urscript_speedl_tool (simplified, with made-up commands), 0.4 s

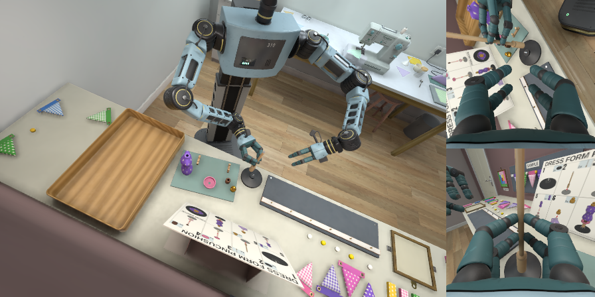R 280 764 413, 46 8 -89, -89 13 -44, 4, tips 19 -10 130, 19 11 131, -19 11 131, -19 -9 131. L 440 721 410, -67 74 -7, 64 62 46, 27, tips 19 22 131, 19 -22 131, -19 -22 131, -19 22 131. Base. Camera 937, 14 85 51, 99 -16 0

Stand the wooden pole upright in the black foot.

right: speedl(in_tool([-0.008, -0.025, 0.026, 0.01, 0.09, -0.17]), a=5)
right: rq_move(255)
right: set_thumb([0.000, 0.000, 0.000])
right: set_index([0.000, 0.000, 0.000])
right: set_middle([0.000, 0.000, 0.000])
right: set_ring([0.000, 0.000, 0.000])
left: speedl(in_tool([0.002, -0.013, -0.002, -0.07, 0.01, 0.12]), a=5)
left: rq_move(192)
left: set_thumb([0.000, 0.000, 0.000])
left: set_index([0.000, 0.000, 0.000])
left: set_middle([0.000, 0.000, 0.000])
left: set_ring([0.000, 0.000, 0.000])
set_base([0.000, 0.000, 0.000])
